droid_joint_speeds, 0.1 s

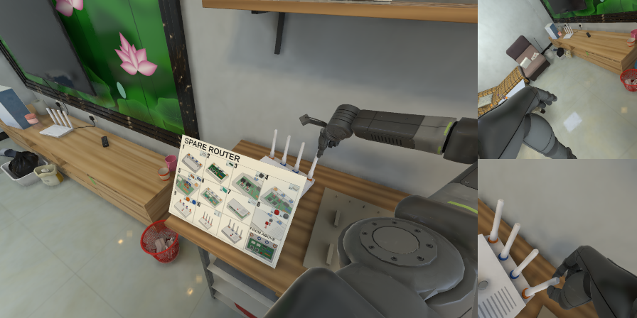R joints 64 107 -78 105 56 -57 74, 308 -658 180, 1 -2 -100, 51 -86 2, 5, tips 16 31 124, 16 58 125, 6 45 69, -10 42 62, -21 41 56. L joints 55 111 -18 125 101 -81 36, 295 417 426, 0 0 -100, -98 -17 0, 96, tips 15 12 123, 21 -106 124, 4 -106 125, -13 -107 122, -28 -104 102. Torso joints 318. Base. Head -39 40. Camera 65 -55 638, 58 -48 -66, -63 -77 1

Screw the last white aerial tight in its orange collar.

[0.00, 0.01, 0.00, 0.00, 0.00, 0.00, 0.00, 0.92, -0.048, 0.012, 0.000, 0.042, -0.013, -0.001, 0.000, 0.000, 0.000, 0.000, 0.000, 0.000, 0.000, 0.000, 0.000, 0.01, 0.01, -0.01, 0.00, 0.01, 0.00, 0.00, 0.00, 0.000, 0.000, 0.000, 0.000, 0.000, 0.000, 0.000, 0.000, 0.000, 0.000, 0.000, 0.000, 0.000, 0.000, 0.000, 0.000, 0.000, 0.000, 0.00, 0.00, 0.00]
